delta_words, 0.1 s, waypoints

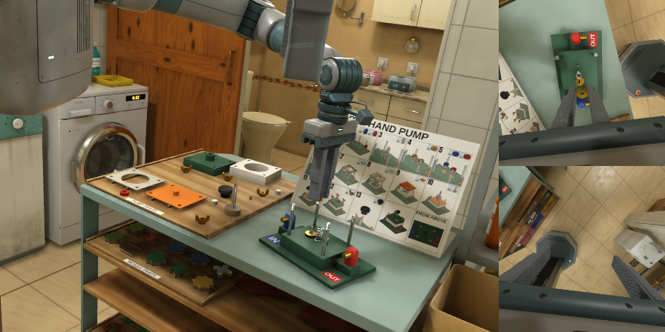R 44 33 395, 0 100 0, -5 0 -100, 128. L 197 376 973, 0 100 0, -73 0 -69, 23. Camera 530, 4 32 95, 99 -11 0

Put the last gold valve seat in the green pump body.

R away 1 tipaway 0 L right 32 down 47 near 28 cw 3 close 4
